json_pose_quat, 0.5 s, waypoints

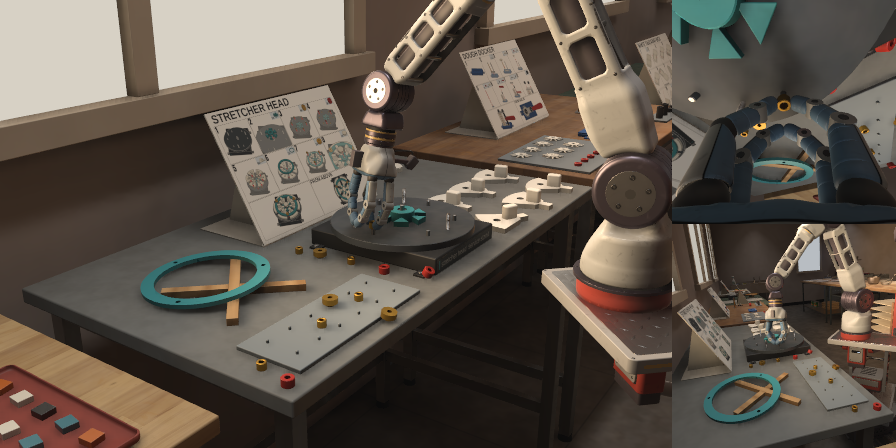R 713 -243 83, 19 9 -98, -29 96 3, 11, tips 18 -13 146, 18 14 147, -18 5 146, -18 -7 146. Base. Camera 954 1147 584, -12 -93 -34, -99 14 -2
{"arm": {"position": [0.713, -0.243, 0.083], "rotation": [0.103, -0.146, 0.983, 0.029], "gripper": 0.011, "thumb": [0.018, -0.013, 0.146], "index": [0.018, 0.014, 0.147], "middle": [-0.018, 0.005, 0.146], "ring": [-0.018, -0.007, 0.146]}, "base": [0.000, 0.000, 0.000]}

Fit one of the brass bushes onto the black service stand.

{"arm": {"position": [0.714, -0.243, 0.072], "rotation": [0.104, -0.146, 0.983, 0.030], "gripper": 0.000, "thumb": [0.018, -0.008, 0.144], "index": [0.018, 0.006, 0.144], "middle": [-0.018, 0.000, 0.144], "ring": [-0.018, -0.001, 0.144]}}
